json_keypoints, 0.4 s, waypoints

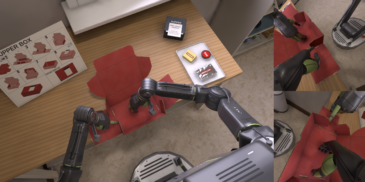R 445 -19 814, -8 -39 -92, 19 90 -40, 73, tips 15 3 125, 21 90 125, 4 91 125, -12 92 122, -28 92 108. L 431 232 844, -1 42 -91, -2 91 42, 0, tips 31 -83 87, 21 -141 100, 5 -40 64, -10 -38 59, -21 -38 54. Base. Camera 148 166 1885, 34 -17 -92, -42 -91 1
{"right": {"points": [455.0, 27.5, 923.7, 436.2, -60.7, 832.0, 453.9, 22.5, 795.1], "thumb": [14.8, 2.8, 124.6], "index": [21.1, 90.0, 125.0], "middle": [3.7, 91.2, 124.9], "ring": [-12.2, 91.5, 121.7], "little": [-27.7, 91.9, 108.3]}, "left": {"points": [432.5, 181.7, 952.7, 430.9, 241.1, 847.9, 431.3, 222.9, 839.5], "thumb": [30.6, -83.4, 87.1], "index": [21.0, -141.3, 99.6], "middle": [5.2, -40.2, 63.7], "ring": [-9.5, -37.8, 58.5], "little": [-20.8, -37.8, 54.2]}, "base": [0.0, 0.0, 0.000]}

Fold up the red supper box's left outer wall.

{"right": {"points": [454.1, 27.9, 910.2, 432.7, -68.2, 823.9, 453.1, 24.4, 779.3], "thumb": [14.7, 1.6, 123.9], "index": [20.1, 114.0, 120.0], "middle": [3.9, 92.4, 125.4], "ring": [-12.2, 91.7, 121.7], "little": [-27.8, 92.7, 108.3]}, "left": {"points": [426.6, 208.6, 951.6, 422.0, 269.3, 847.7, 423.3, 251.3, 839.1], "thumb": [30.6, -83.4, 86.9], "index": [27.2, -146.2, 93.7], "middle": [5.2, -40.2, 63.6], "ring": [-9.5, -37.7, 58.6], "little": [-20.2, -37.3, 54.8]}}
